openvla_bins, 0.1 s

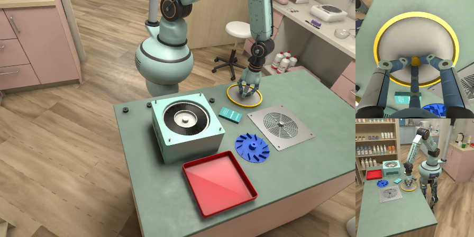R 335 -124 1068, -8 67 73, 58 63 -52, 18, tips 0 -16 146, 18 10 146, -12 7 146. Base. Camera 1560, 7 -67 -74

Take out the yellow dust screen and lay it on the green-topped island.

128 128 128 128 128 128 35 128 125 129 131 130 129 125 130 129 128 128 128
